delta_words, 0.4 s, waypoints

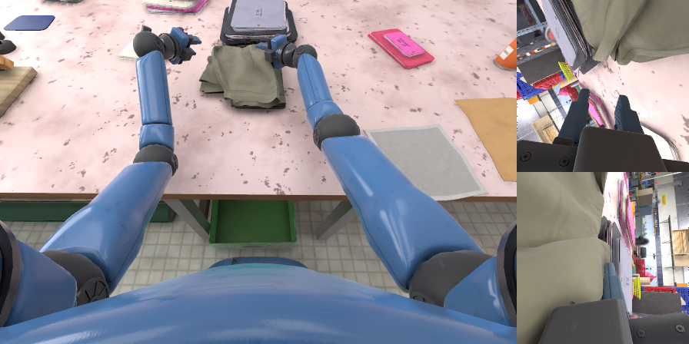R 9 459 802, -61 28 74, -18 -96 22, 7. L -228 429 762, 29 45 84, -60 77 -21, 34. Base. Head 0 60. Camera 545, 0 87 50, 100 0 0

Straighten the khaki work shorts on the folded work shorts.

R right 0 tipaway 0 close 7 L right 53 away 28 tipnear 2 ccw 1 tipleft 26 B500500500 E499500
